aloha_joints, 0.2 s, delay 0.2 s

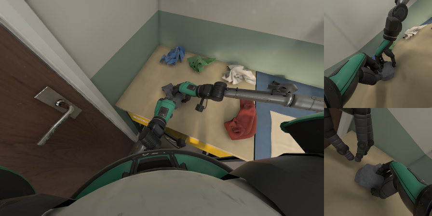R joints 53 69 -86 114 43 -14 21, 428 -155 805, 17 19 -97, 68 69 25, 46, tips 15 17 125, 21 78 125, 4 79 125, -12 76 122, -28 77 109. L joints -8 17 -53 121 -42 -38 44, 347 -93 852, 50 -28 -82, -72 39 -57, 2, tips 15 -38 124, 21 -55 126, 4 -55 125, -13 -55 121, -28 -58 109. Torso joints 285. Base. Head -8 57. Camera 103 -9 1321, 46 -7 -88, -13 -99 1
[-0.131, 0.292, -0.917, 2.110, -0.725, -0.656, 0.766, 0.02, 0.015, -0.038, 0.124, 0.021, -0.055, 0.126, 0.004, -0.055, 0.125, -0.013, -0.055, 0.121, -0.028, -0.058, 0.109, 0.920, 1.212, -1.501, 1.996, 0.745, -0.240, 0.359, 0.48, 0.015, 0.017, 0.125, 0.021, 0.078, 0.125, 0.004, 0.079, 0.125, -0.012, 0.076, 0.122, -0.028, 0.077, 0.109, 0.285, 0.000, 0.000, 0.000, -0.132, 1.001]

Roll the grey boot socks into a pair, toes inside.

[-0.131, 0.291, -0.917, 2.110, -0.725, -0.657, 0.766, 0.02, 0.015, -0.038, 0.124, 0.021, -0.056, 0.125, 0.004, -0.055, 0.125, -0.013, -0.056, 0.121, -0.028, -0.058, 0.109, 0.880, 1.204, -1.467, 1.984, 0.702, -0.218, 0.393, 0.34, 0.015, 0.024, 0.125, 0.021, 0.070, 0.125, 0.004, 0.070, 0.125, -0.013, 0.067, 0.122, -0.028, 0.070, 0.109, 0.285, 0.000, 0.000, 0.000, -0.132, 1.001]
